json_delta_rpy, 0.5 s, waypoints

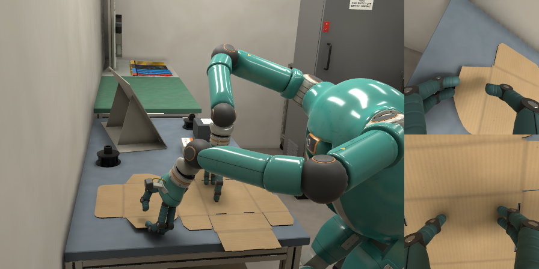R 467 -26 19, 7 -1 -100, -3 -100 1, 93, tips 0 -56 146, 12 54 147, -12 55 147. L 681 147 24, 50 -23 -84, 22 -90 37, 44, tips 0 30 129, 12 -26 129, -12 -35 132. Base. Camera 749 1094 566, -20 -93 -31, -98 19 5

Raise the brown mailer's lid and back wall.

{"right": {"position": {"x": 0.0, "y": -1.0, "z": -11.6}, "rotation": {"roll": 0.1, "pitch": -0.1, "yaw": 0.3}, "grip": 0.63, "thumb": {"thumb_x": 0.0, "thumb_y": -0.6, "thumb_z": 0.3}, "index": {"index_x": 0.0, "index_y": 0.3, "index_z": 0.0}, "middle": {"middle_x": 0.0, "middle_y": -12.0, "middle_z": 2.0}}, "left": {"position": {"x": -1.9, "y": -12.3, "z": 21.7}, "rotation": {"roll": -22.9, "pitch": 0.0, "yaw": -4.5}, "grip": 0.31, "thumb": {"thumb_x": 0.0, "thumb_y": -0.2, "thumb_z": -0.4}, "index": {"index_x": 0.0, "index_y": -2.6, "index_z": 1.5}, "middle": {"middle_x": 0.0, "middle_y": 13.0, "middle_z": -4.1}}, "base": {"forward": -0.1, "left": 0.0, "turn_left": 0.0}}
